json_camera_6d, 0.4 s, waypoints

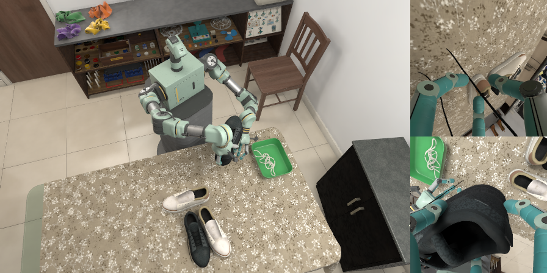R 86 79 1279, 9 36 93, -98 18 3, 90, tips 0 -58 146, 46 21 146, -47 21 147. L 192 113 1543, -19 92 34, 70 36 -61, 34, tips 0 25 147, 22 -13 147, -22 -13 147. Base. Camera 1564, -1 -52 -85
{"right": {"position": [0.086, 0.079, 1.279], "rotation": [0.159, 0.915, -0.372, -0.983, 0.183, 0.028], "gripper": 0.090, "thumb": [0.000, -0.058, 0.146], "index": [0.046, 0.021, 0.146], "middle": [-0.047, 0.021, 0.147]}, "left": {"position": [0.192, 0.113, 1.543], "rotation": [0.686, -0.123, 0.717, 0.703, 0.365, -0.610], "gripper": 0.034, "thumb": [0.000, 0.025, 0.147], "index": [0.022, -0.013, 0.147], "middle": [-0.022, -0.013, 0.147]}, "base": [0.000, 0.000, 0.000]}

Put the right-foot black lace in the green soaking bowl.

{"right": {"position": [0.086, 0.078, 1.279], "rotation": [0.160, 0.917, -0.366, -0.982, 0.184, 0.032], "gripper": 0.075, "thumb": [-0.001, -0.028, 0.142], "index": [0.027, 0.007, 0.142], "middle": [-0.019, -0.003, 0.138]}, "left": {"position": [0.192, 0.114, 1.542], "rotation": [0.686, -0.123, 0.717, 0.703, 0.363, -0.611], "gripper": 0.023, "thumb": [0.000, 0.018, 0.147], "index": [0.016, -0.010, 0.147], "middle": [-0.017, -0.009, 0.147]}, "base": [0.000, 0.000, 0.000]}
